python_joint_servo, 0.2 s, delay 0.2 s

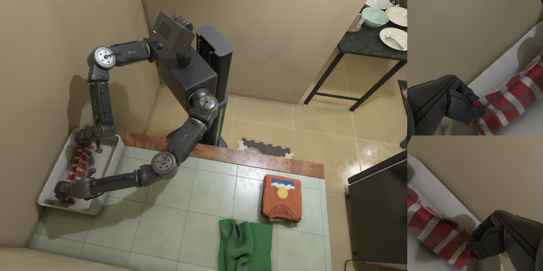R joints 116 -5 -128 80 74 -81 121, 608 -7 948, 23 -18 -96, 77 -57 29, 0, tips 14 32 104, 18 43 106, 2 43 104, -10 38 102, -23 40 92. L joints 87 30 -87 53 109 -39 -28, 737 157 947, 23 -19 -96, -74 61 -29, 0, tips 15 -30 105, 18 -42 105, 4 -40 105, -11 -38 102, -23 -40 92. Torso joints 645. Base. Camera 406 658 1909, -27 -38 -89, -83 55 2
right.servo_j([2.021, -0.088, -2.235, 1.393, 1.296, -1.419, 2.110])
right.gripper.move(0.000)
right.move_thumb(0.014, 0.032, 0.104)
right.move_index(0.018, 0.043, 0.106)
right.move_middle(0.002, 0.043, 0.104)
right.move_ring(-0.010, 0.038, 0.102)
right.move_little(-0.023, 0.040, 0.092)
left.servo_j([1.524, 0.532, -1.522, 0.924, 1.906, -0.677, -0.482])
left.gripper.move(0.000)
left.move_thumb(0.015, -0.030, 0.105)
left.move_index(0.018, -0.042, 0.105)
left.move_middle(0.004, -0.040, 0.105)
left.move_ring(-0.011, -0.038, 0.102)
left.move_little(-0.023, -0.040, 0.092)
torso.move(0.645)
base.move(0.000, 0.000, 0.000)

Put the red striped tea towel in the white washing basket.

right.servo_j([2.016, -0.093, -2.231, 1.403, 1.294, -1.422, 2.129])
right.move_thumb(0.018, 0.068, 0.083)
right.move_index(0.016, 0.021, 0.094)
right.move_middle(0.004, 0.035, 0.100)
right.move_ring(-0.010, 0.039, 0.102)
left.servo_j([1.521, 0.551, -1.527, 0.951, 1.898, -0.675, -0.473])
left.move_thumb(0.018, -0.068, 0.083)
left.move_index(0.015, -0.020, 0.093)
left.move_middle(0.004, -0.031, 0.100)
